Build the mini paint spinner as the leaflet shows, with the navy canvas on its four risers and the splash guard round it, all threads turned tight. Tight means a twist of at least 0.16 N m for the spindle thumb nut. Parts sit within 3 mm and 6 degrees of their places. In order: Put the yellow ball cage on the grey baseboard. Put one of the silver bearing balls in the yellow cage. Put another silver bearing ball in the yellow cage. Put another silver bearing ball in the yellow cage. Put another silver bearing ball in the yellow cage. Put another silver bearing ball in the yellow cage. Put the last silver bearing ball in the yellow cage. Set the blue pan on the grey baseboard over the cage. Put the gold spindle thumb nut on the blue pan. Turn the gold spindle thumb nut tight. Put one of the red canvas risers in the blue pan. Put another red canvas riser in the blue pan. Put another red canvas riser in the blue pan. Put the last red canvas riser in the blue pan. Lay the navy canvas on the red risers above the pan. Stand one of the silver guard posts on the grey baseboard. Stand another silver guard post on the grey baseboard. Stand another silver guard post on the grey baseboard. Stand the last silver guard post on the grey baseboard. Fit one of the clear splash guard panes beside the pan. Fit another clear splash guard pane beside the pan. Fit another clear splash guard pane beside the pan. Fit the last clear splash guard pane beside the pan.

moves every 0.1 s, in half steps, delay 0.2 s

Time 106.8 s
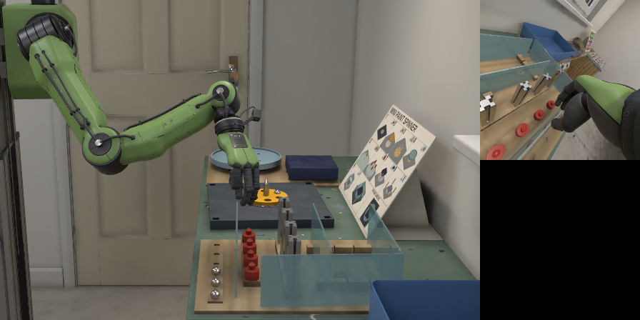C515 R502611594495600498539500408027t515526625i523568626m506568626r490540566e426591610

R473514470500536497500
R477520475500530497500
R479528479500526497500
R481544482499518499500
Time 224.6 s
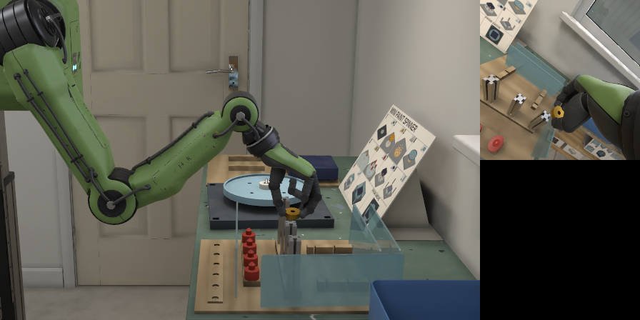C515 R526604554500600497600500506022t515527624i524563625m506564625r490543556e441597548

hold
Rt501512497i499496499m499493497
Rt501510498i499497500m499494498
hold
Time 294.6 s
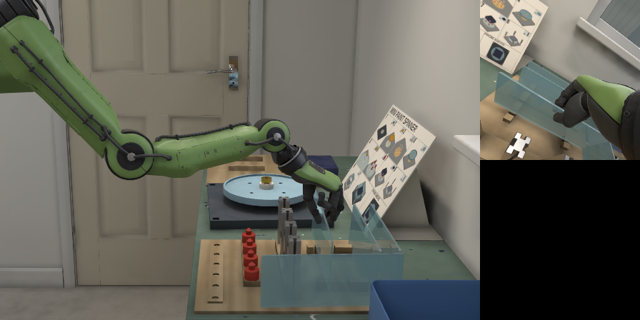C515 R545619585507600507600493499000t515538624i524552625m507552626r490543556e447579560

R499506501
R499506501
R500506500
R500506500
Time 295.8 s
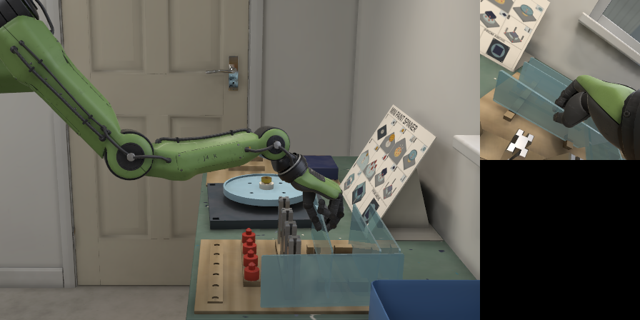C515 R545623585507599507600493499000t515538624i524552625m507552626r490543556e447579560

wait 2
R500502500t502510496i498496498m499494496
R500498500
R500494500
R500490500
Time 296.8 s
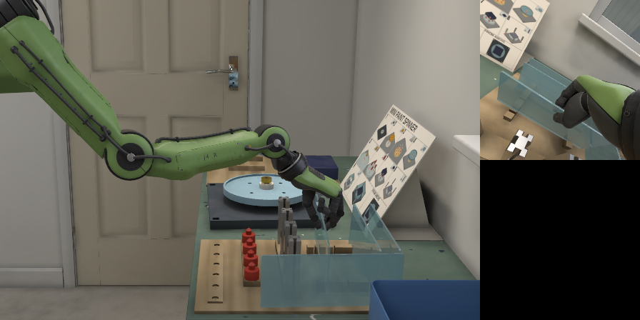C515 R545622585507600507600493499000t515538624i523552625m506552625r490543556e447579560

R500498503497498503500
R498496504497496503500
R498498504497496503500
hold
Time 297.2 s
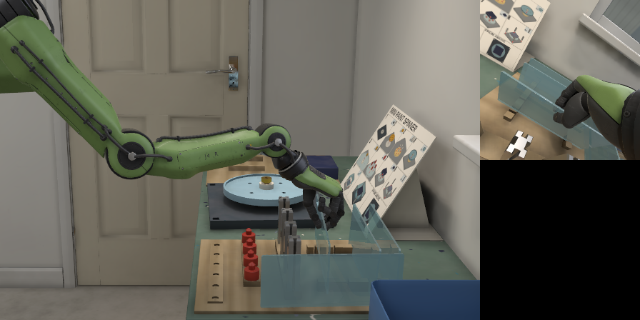C515 R545622586506600506600494500000t515538624i523552625m506552625r490543556e447578561

hold
hold
R499494499
R500488500t500510497m500495498
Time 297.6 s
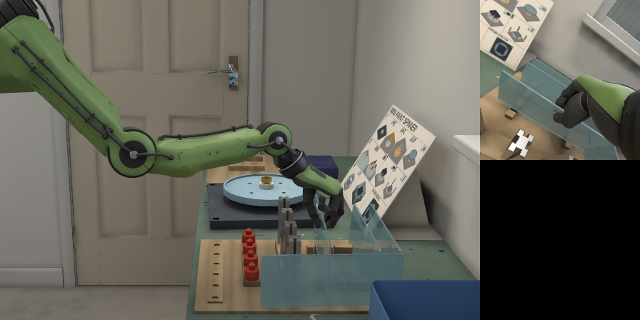C515 R545622586505600505600495502000t515538624i523552625m506552625r490543556e448578561

R500486500
R500488500
hold
hold
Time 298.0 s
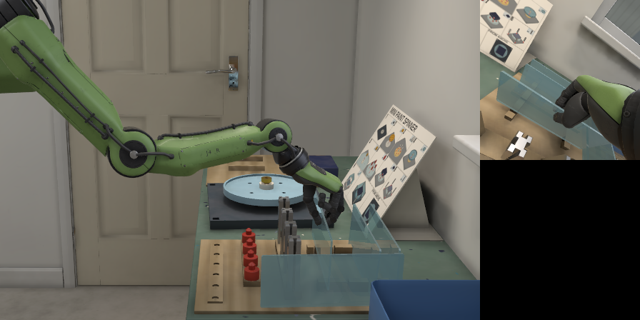C515 R545620586505600505600495502000t515538624i523552625m507552625r490543556e448578561

hold
hold
R500498503i500496499m499494497
R500500503500498500500
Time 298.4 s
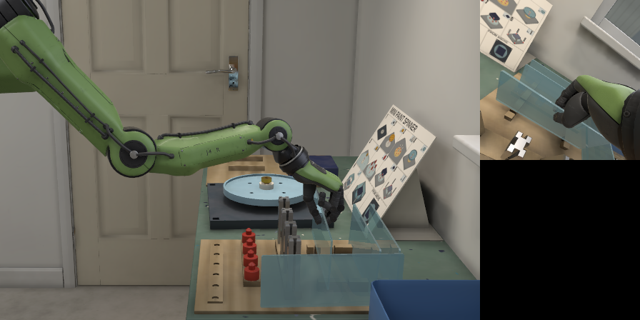C515 R545620586505600505600495502000t515538624i523552625m507552625r490543556e448578561

R500500503499498499500
hold
hold
hold
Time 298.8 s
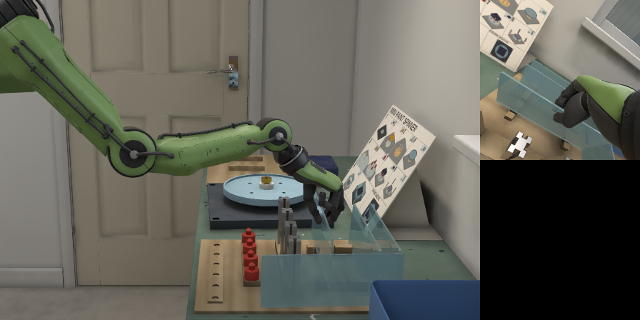C515 R545620586505600504600494503000t515538624i524553626m507552625r490543556e448578561

R501500501
R500502503499498499500
R500502503
R500502503499498499500
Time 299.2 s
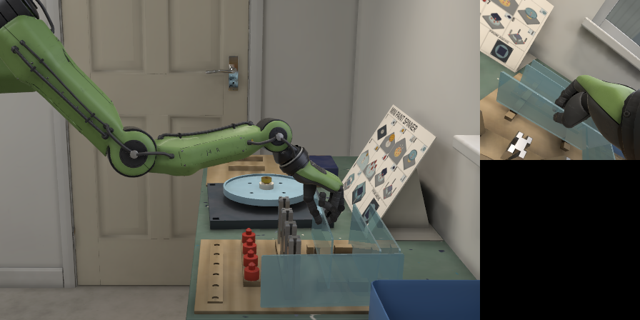C515 R546620586506600504600494503000t515538624i524553626m507552625r490543556e448578561

hold
hold
hold
R499498499501502499500
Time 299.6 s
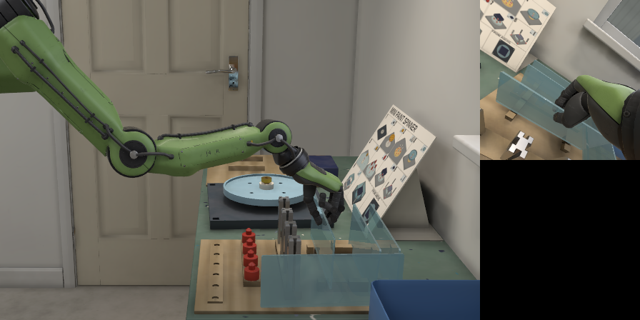C515 R546620587506600504600493504000t515538624i524553626m507552625r490543556e448578561

R499498499503504497500
R499500499
hold
R500502500
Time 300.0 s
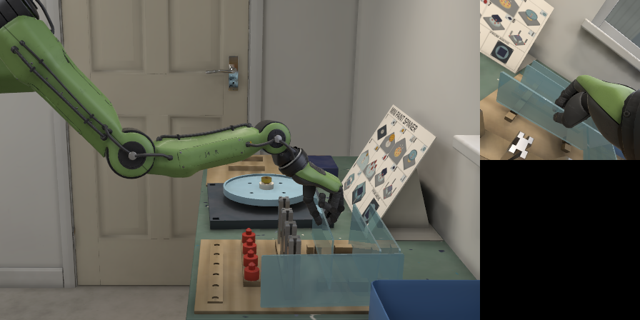C515 R546620587507600505600492503000t515538624i524553626m507552625r490543556e447578561

R500506500
R500506500
R500506500
R500508500
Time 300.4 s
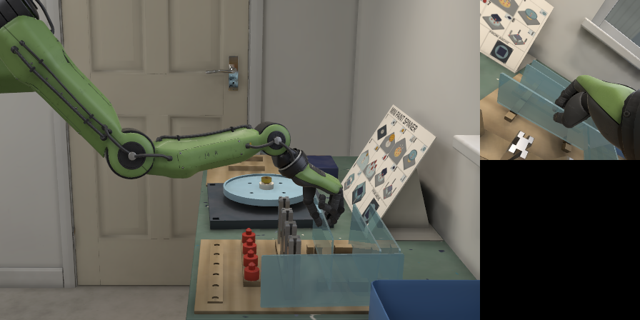C515 R546621587508600505600492503000t515538624i524553626m507552625r490543556e447578561

R499510501
R497512500
R497516500
R497518500
R497520500500500503500
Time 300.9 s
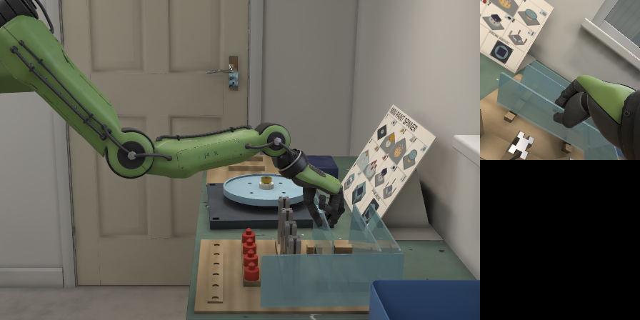C515 R546621587508600505600492503000t515538624i524552626m506552625r490543556e447578561

hold
hold
hold
R499510499
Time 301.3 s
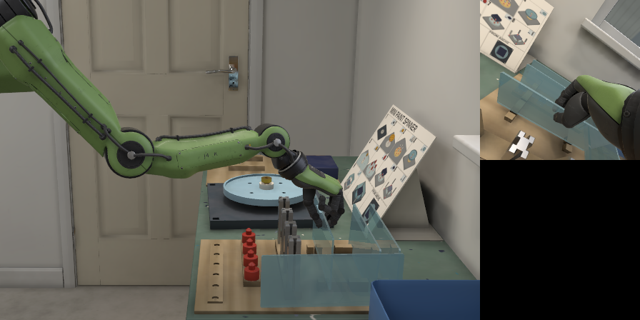C515 R546622587508599506600491503000t515538624i524552625m506552625r490543556e447578561

R499502499t502509497i498495498
R499496499
R499490499
hold
R499492501
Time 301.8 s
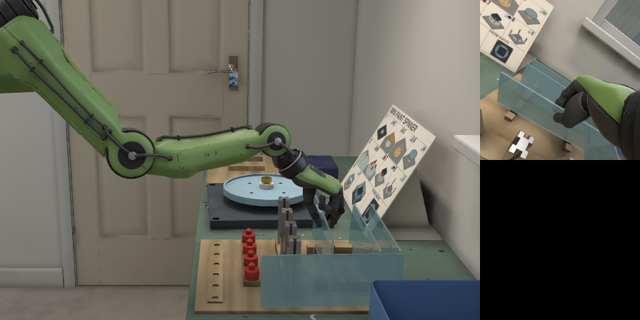C515 R546622587507600505600493503000t515538624i524552625m506552625r490543556e447578561

hold
hold
hold
R499500501499498499500
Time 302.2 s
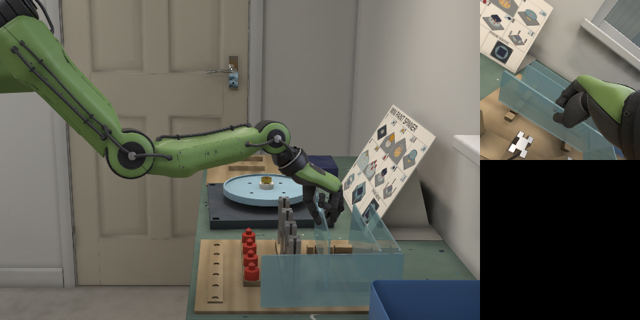C515 R545620586507600505600493503000t515538624i524553625m506552625r490543556e447578561

R499500501497496500500
R498502504496494501500
R498500504497494500500
R499500501497496500500
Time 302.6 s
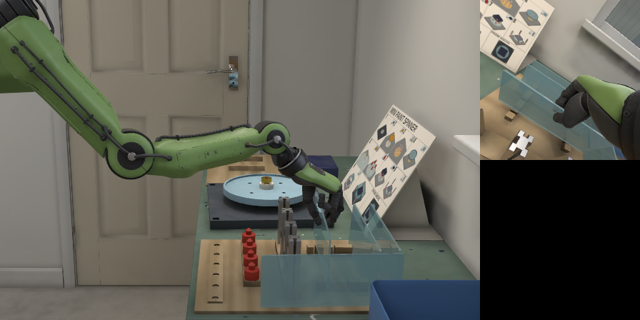C515 R545621587508600505600492504000t515538624i524553625m506552625r490543556e447578561

hold
R500498500
hold
hold
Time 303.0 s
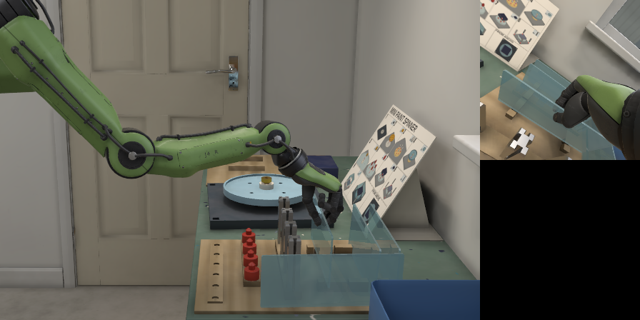C515 R545621587507600502599493507000t515538624i524553625m506552625r490543556e447578561

hold
R499500501
hold
R500502500
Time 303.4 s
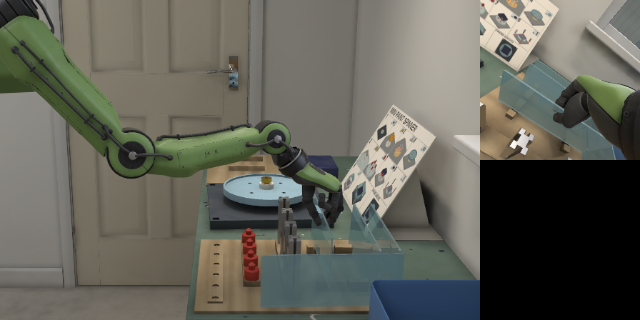C515 R545621587507600502599493507000t515538624i524553625m506552625r490543556e447578561

R500504500
R500504500
R500506500
R500506500
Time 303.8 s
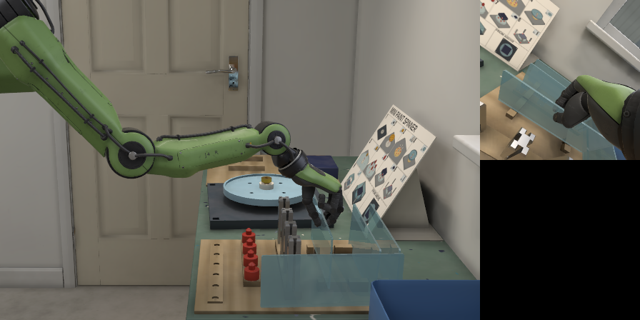C515 R545622587507600502599493507000t515538624i524553625m506552625r490543556e447578561

R500504500t500510497m499496498
R499504501
hold
hold
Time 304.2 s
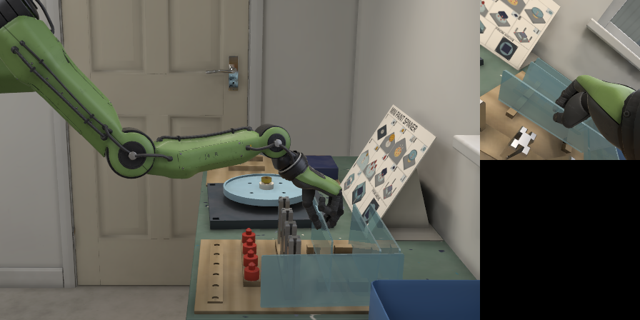C515 R545623587507600502599493507000t515538624i524553625m506552625r490543556e447578562

hold
R499506499501500499500
R499512499501502499500
R499516499501502499500
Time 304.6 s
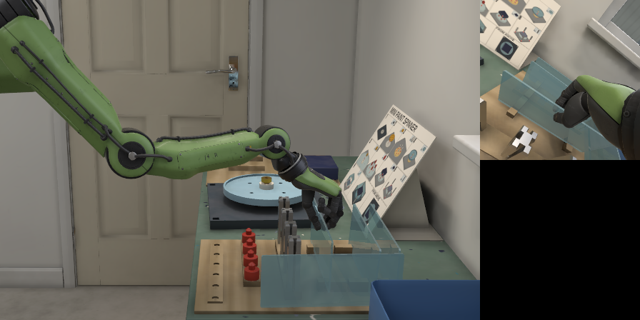C515 R545623587507600503599493507000t515538624i523553625m506552625r490543556e447578562

R500514500
R499508501501500499500
hold
hold
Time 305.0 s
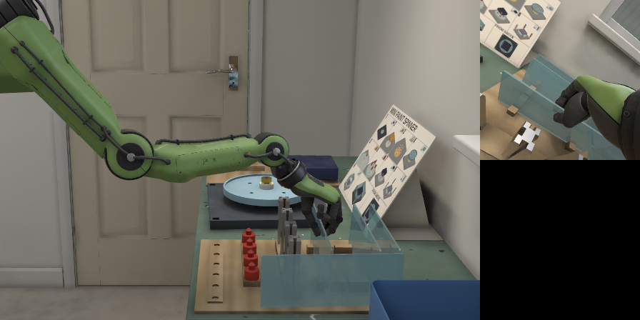C515 R545627587508600504599492506000t515538624i523553625m506552625r490543556e447579561

hold
R500500500t501505498i500497499m500498499
Rt499500500i500499500m500499500
Rt500498500i500502500m500502500
Rt500497500i500503500m500503500
Rt500497500i500504500m500504500
Rt500493500i500510500m500510500r500499502
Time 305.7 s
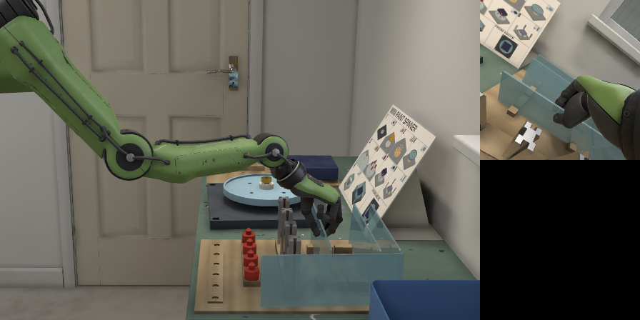C515 R545627587508600504599491506002t515536624i524553626m506553625r490543556e446579561

Rt500493500i500511500m500511500r500498506
Rr500497507
Rr500498506
Rr500499504
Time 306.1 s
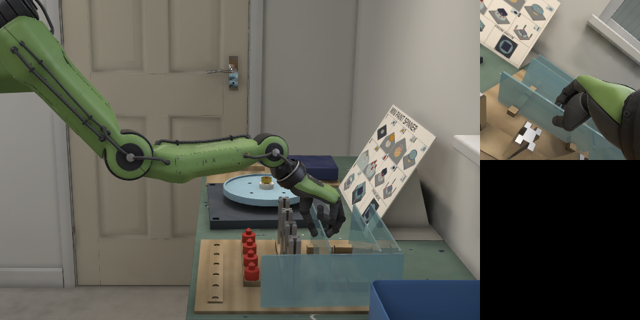C515 R545627587508600504599491506018t514530624i524562626m506562625r490542558e446579561

Rr500500503
hold
hold
R500482500t500493501i500506500m500507500
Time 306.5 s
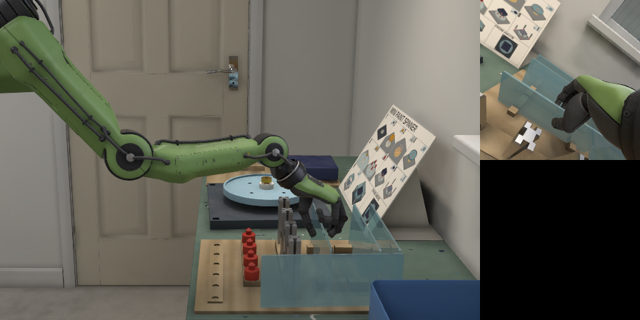C515 R545627587508600504599491506024t515527624i524566626m506566625r490540565e446579561

R500462500500502500500
R500442500
R500436500500502500500
R500444500500502500500
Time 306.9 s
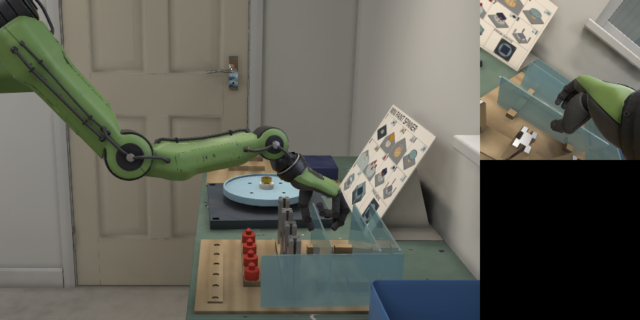C515 R545623587508600504599491506034t514523625i524571626m506571625r490540566e446579561

R500460500
R500478500
hold
hold
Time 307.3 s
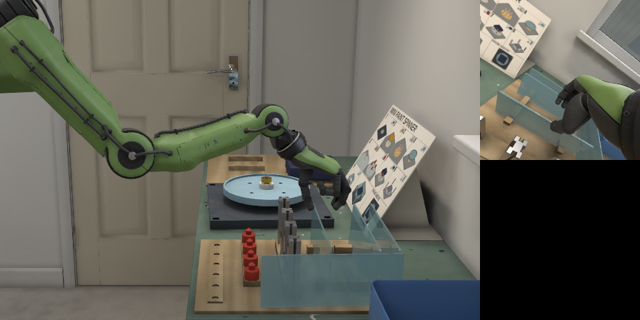C515 R545612587509600504600491504037t514521625i524572626m506573625r490540566e448578561

hold
B500500503
B500500515
B500500531
R500500506 B500500547
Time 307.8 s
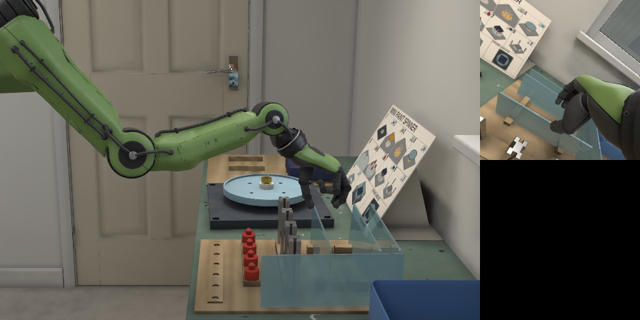C515 R545611587509600504600491505037t514521625i524572626m506573625r490540566e448578561

B500500559
R501500504 B500500566
B500500569
B500500569
